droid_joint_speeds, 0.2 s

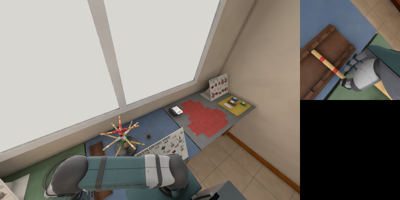R joints -67 65 90 24 -114, 293 455 61, 61 2 -80, -80 -1 -61, 19, tips 15 30 125, 24 64 126, 7 64 125. Torso joints 768. Base. Camera 13 134 966, 65 -35 -67, -48 -88 0

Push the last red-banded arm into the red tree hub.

[-0.01, 0.01, -0.02, 0.00, 0.01, 0.80, 0.000, 0.000, 0.000, 0.000, 0.000, 0.000, 0.000, 0.000, 0.000, 0.000, 0.000, 0.000, 0.00]
